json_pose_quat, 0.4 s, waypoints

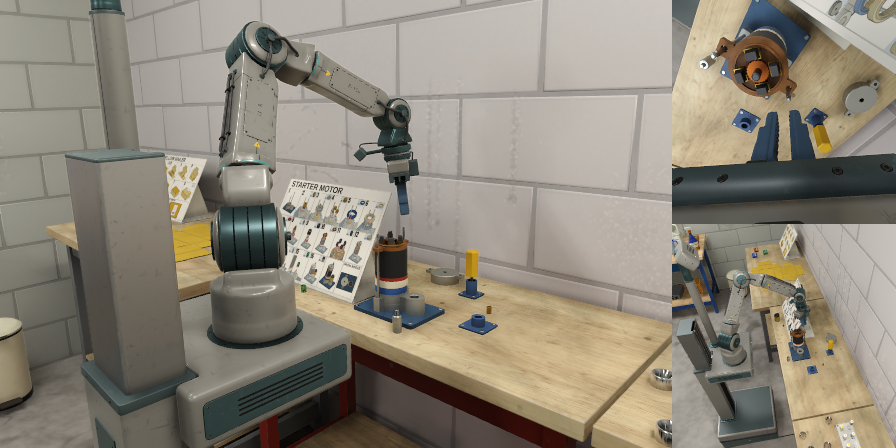R 547 84 243, 8 -11 -99, 76 65 -1, 11. Base. Camera -403 -743 500, 65 73 -22, 74 -67 -3
{"arm": {"position": [0.547, 0.084, 0.243], "rotation": [0.059, 0.420, 0.905, -0.031], "gripper": 0.011}, "base": [0.000, 0.000, 0.000]}

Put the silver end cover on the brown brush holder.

{"arm": {"position": [0.686, 0.106, 0.184], "rotation": [0.018, 0.538, 0.842, -0.012]}}
